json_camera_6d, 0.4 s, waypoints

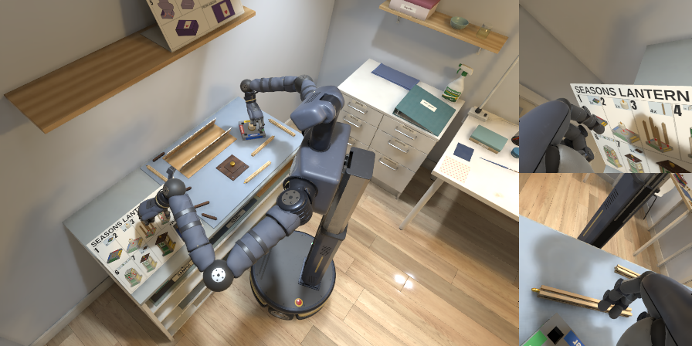R -12 -272 1846, -4 60 80, 48 71 -51, 55, tips 15 12 125, 24 82 126, 6 82 125, -10 40 65, -22 39 57. L -392 167 1232, -4 61 80, 99 -7 10, 54, tips 15 1 124, 15 -94 125, 6 -43 75, -10 -40 66, -21 -39 60. Base. Camera 1415, 4 -61 -79
{"right": {"position": [-0.012, -0.272, 1.846], "rotation": [0.878, -0.357, 0.319, 0.476, 0.713, -0.514], "gripper": 0.055, "thumb": [0.015, 0.012, 0.125], "index": [0.024, 0.082, 0.126], "middle": [0.006, 0.082, 0.125], "ring": [-0.010, 0.040, 0.065], "little": [-0.022, 0.039, 0.057]}, "left": {"position": [-0.392, 0.167, 1.232], "rotation": [-0.118, -0.793, 0.598, 0.992, -0.070, 0.102], "gripper": 0.054, "thumb": [0.015, 0.001, 0.124], "index": [0.015, -0.094, 0.125], "middle": [0.006, -0.043, 0.075], "ring": [-0.010, -0.040, 0.066], "little": [-0.021, -0.039, 0.060]}, "base": [0.000, 0.000, 0.000]}

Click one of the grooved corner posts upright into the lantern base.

{"right": {"position": [0.026, -0.182, 1.848], "rotation": [0.642, -0.599, 0.479, 0.766, 0.533, -0.360], "gripper": 0.055, "thumb": [0.015, 0.013, 0.125], "index": [0.024, 0.082, 0.126], "middle": [0.007, 0.082, 0.125], "ring": [-0.010, 0.040, 0.065], "little": [-0.021, 0.039, 0.059]}, "left": {"position": [-0.392, 0.167, 1.232], "rotation": [-0.118, -0.793, 0.597, 0.992, -0.070, 0.103], "gripper": 0.054, "thumb": [0.015, 0.001, 0.124], "index": [0.015, -0.094, 0.126], "middle": [0.007, -0.043, 0.074], "ring": [-0.010, -0.040, 0.066], "little": [-0.021, -0.039, 0.059]}, "base": [0.000, 0.000, 0.000]}
